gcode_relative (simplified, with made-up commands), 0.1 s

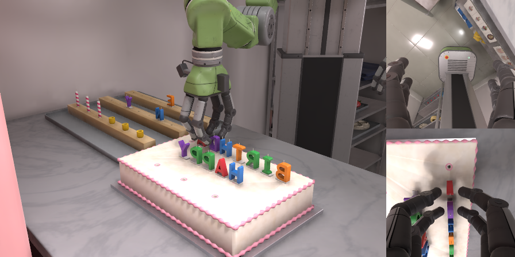R 532 -383 102, -2 1 -100, -70 72 2, 23, tips 18 -19 147, 18 20 147, -18 19 147, -18 -19 147. L 378 87 159, 0 0 -100, 0 -100 0, 126, tips 18 74 147, 18 -74 147, -18 -74 147, -18 74 147. Base. Camera 1308 -376 414, -93 -5 -36, -4 100 -1

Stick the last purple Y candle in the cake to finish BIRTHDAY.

T1 G91 G1 X-1.5 Y-0.7 Z6.5
